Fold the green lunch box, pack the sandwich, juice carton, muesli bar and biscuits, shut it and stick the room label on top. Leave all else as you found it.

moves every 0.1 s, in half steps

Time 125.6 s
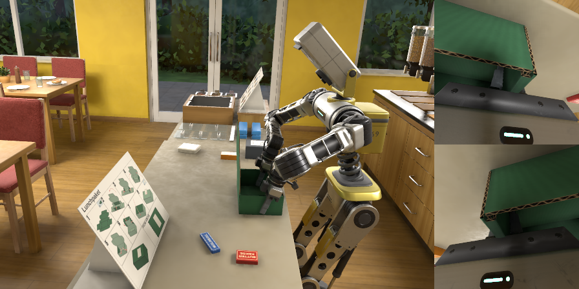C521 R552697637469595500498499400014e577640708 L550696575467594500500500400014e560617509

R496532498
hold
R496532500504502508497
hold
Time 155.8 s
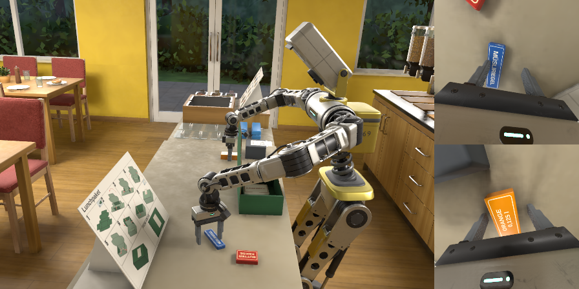C521 R524698720500600500491500400078e590615730 L500696523501600501409502459055e559610498

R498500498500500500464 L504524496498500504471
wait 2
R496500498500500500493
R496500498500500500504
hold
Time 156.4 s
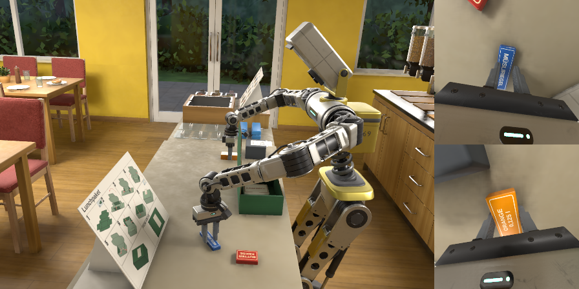C521 R524698720500600500491500400048e590616730 L500695524501600501409501459027e560610498

hold
hold
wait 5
R500458496 L500486492498500502540
R504418490 L500446492
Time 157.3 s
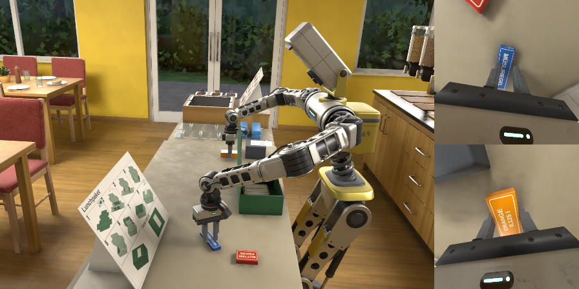C521 R524692719500600500491500400048e591614730 L500693523501600500409501459041e560609497

R516416468 L498412498
R533440442 L500412500e512456484
R541458422500498498500 L498448502
R545466414 L500484500
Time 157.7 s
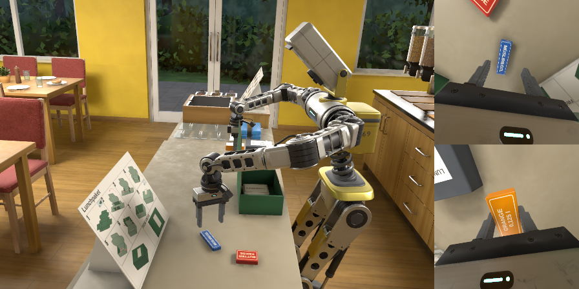C521 R531679706500600501492501400048e596609732 L500678523500600500409500459067e563602494

R549470410
R551472408498498500500 L500500500
R547472408
R543472406
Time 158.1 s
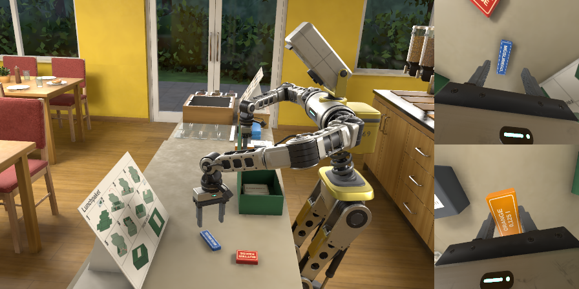C521 R542673686500600500493500400048e597609733 L500678523500600500409500459067e563602494

R535476402500498498500
R525478400
R515480398500498500500e422524469
R509482396
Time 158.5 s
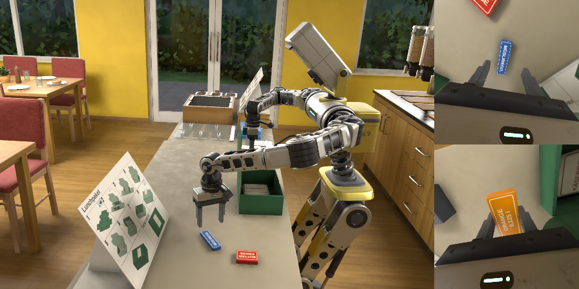C521 R547668664500600501494501400048e584613728 L500678523500600500409500459067e563602494

R505484394498498500500
R503484394
R503484394500498500500
R503484394
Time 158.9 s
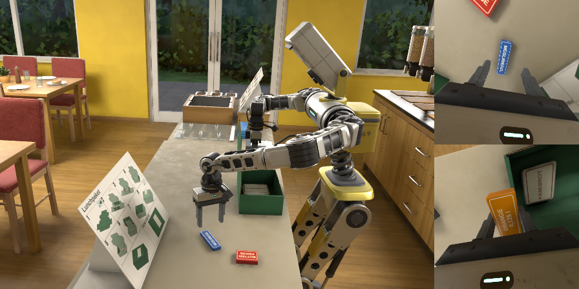C521 R547664640500600501496501400048e563620713 L500678523500600500409500459067e563602494

R503482394500498500500e419504405
R503482394498498500500e427480407
R503484394498498500500e437476401
R503484394e447474398
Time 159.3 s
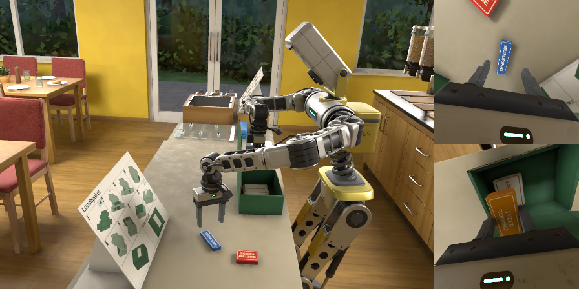C521 R548661617500600501497501400048e546618691 L500678523500600500409500459067e563602494

R503482394500498500500e455462396
R503484398
R505498408498498500500
R503520426
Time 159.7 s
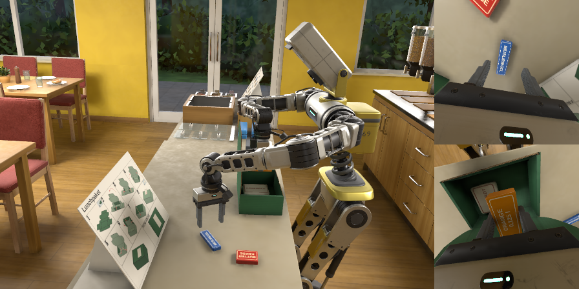C521 R549659596500600501498501400048e539613668 L500678523500600500409500459067e563602494

R500556458
R500578484
R500556498
R500520500
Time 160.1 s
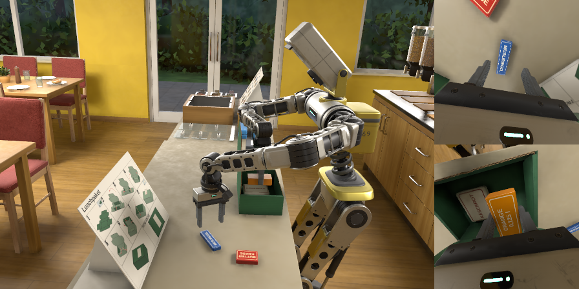C521 R549671592500600500498500400048e540620663 L500678523500600500409500459067e563602494

hold
hold
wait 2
R502498502
hold
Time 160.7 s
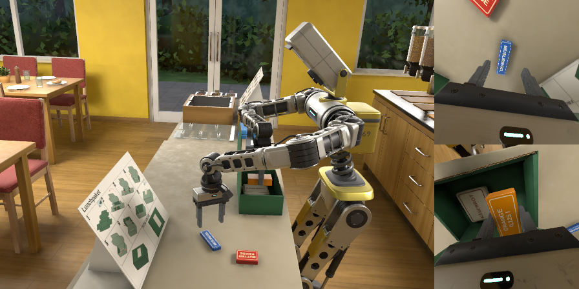C521 R549671592500600500498500400048e540620664 L500678523500600500409500459067e563602494

hold
hold
R500542500 L502534512500496500500
R500584500 L502564522500494500500
R500598502e514542500 L502568518
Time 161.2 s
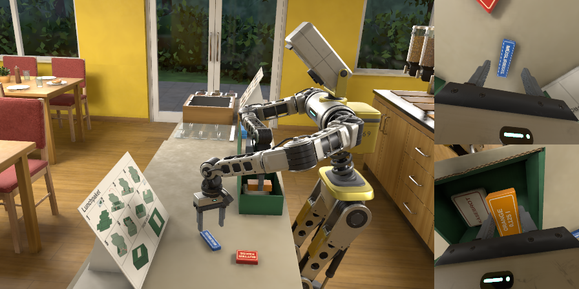C521 R549681592500600500498500400048e541625664 L501686525500600500410500457067e561605496

R500590500e512536500 L500556508500498500500
R502570500 L500552500
R500546500 L500548500
R500522500 L500528500
